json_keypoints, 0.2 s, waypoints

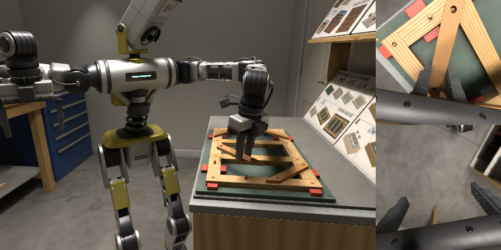R 309 -349 1046, 0 0 -100, 0 100 0, 110. L 517 165 943, -15 -1 -99, -13 99 1, 25. Base. Camera 1043 -270 1234, -86 42 -29, 45 89 -2
{"right": {"points": [308.9, -348.3, 1165.6, 308.8, -413.6, 1045.7, 308.9, -283.6, 1045.4]}, "left": {"points": [535.1, 167.1, 1062.0, 514.2, 187.7, 943.5, 520.1, 143.2, 943.2]}, "base": [0.0, 0.0, 0.000]}

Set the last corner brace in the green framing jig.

{"right": {"points": [308.6, -348.0, 1165.7, 308.5, -413.2, 1045.8, 308.6, -283.2, 1045.6]}, "left": {"points": [544.1, 150.3, 1062.1, 525.8, 157.8, 943.3, 528.5, 138.0, 943.3]}}
